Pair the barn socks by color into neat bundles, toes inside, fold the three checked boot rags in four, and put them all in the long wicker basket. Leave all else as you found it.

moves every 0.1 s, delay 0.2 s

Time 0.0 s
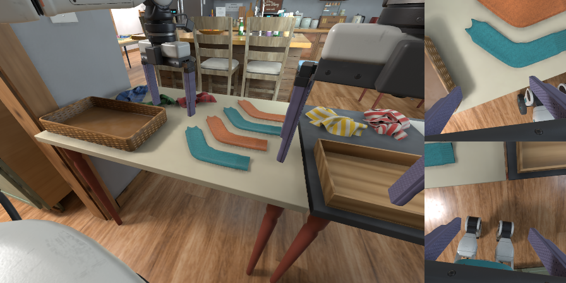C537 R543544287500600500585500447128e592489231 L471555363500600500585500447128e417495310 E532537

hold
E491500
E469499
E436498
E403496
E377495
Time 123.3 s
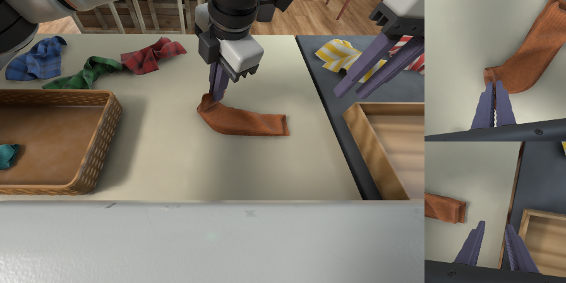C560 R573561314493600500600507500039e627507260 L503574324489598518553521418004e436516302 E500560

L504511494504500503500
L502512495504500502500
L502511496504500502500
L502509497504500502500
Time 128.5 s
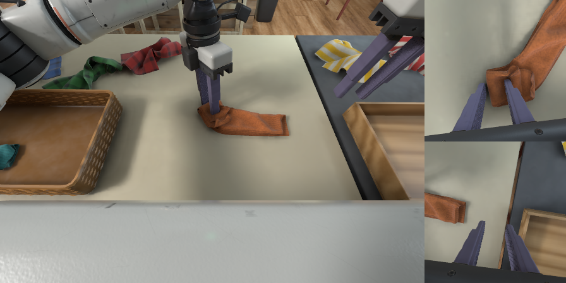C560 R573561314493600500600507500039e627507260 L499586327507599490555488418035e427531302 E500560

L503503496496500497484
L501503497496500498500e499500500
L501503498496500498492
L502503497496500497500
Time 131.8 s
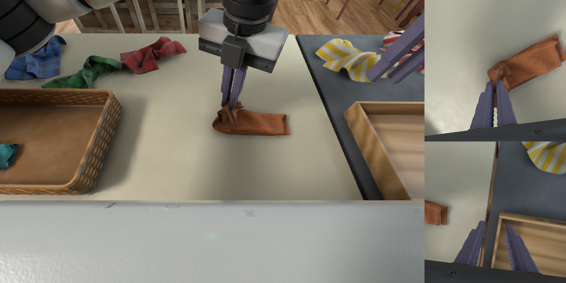C560 R589556320493600500600507500039e629509257 L511572316493600502593508464006e444514302 E500560

L509504497501490505500
L508506498501491505500
L508507498501491505500
L508508498501491505500
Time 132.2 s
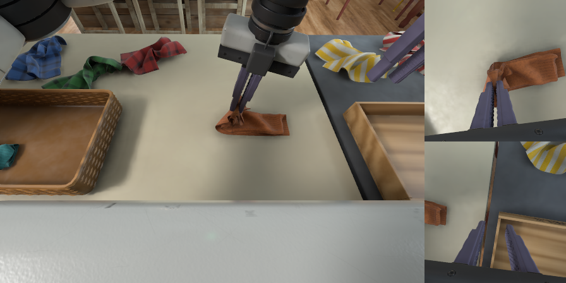C560 R589556320493600500600507500039e629509257 L515573314484599502597517482006e454511300 E500560

L507509499501492505500
L505510499501494505500
L505511499501495504500
L504511499501496503500
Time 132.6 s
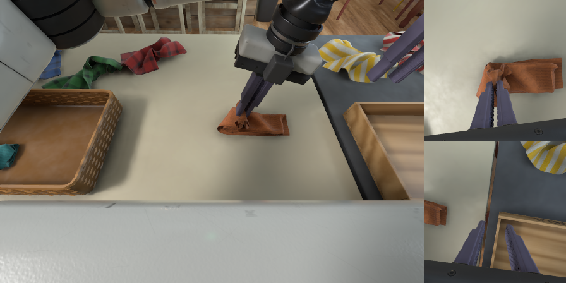C560 R589556320493600500600507500039e629509257 L518577314475597501597525495006e462513298 E500560

L503509500501497503500
L501505500
hold
hold
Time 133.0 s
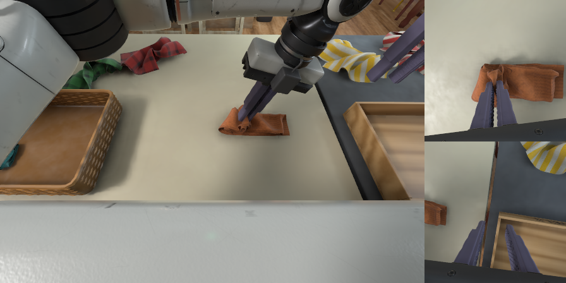C560 R589556320493600500600507500039e629509257 L520581314470596501596530500006e467515297 E500560

hold
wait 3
L501501500499500500506
L501502500499500500518
L501502500
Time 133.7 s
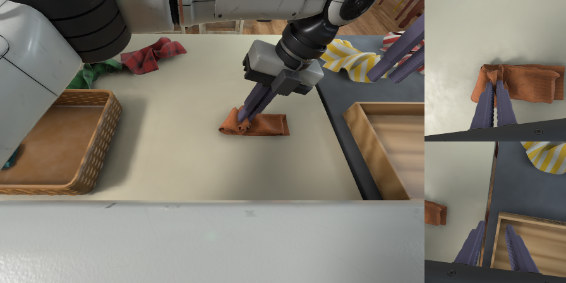C560 R589556320493600500600507500039e629509257 L520581313471596501596529500006e466515297 E500560

L502502500500499500521
L507501500500499498500
L512499500500500495503
L514497500500500494500
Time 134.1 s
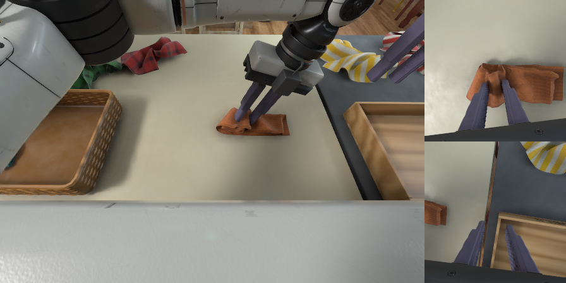C560 R589556320493600500600507500039e629509257 L521582313471596500596529500027e467516297 E500560

L513495500500501494500
L508488500500503492500
L502480500500504490504e478487505
L498477500500505490500
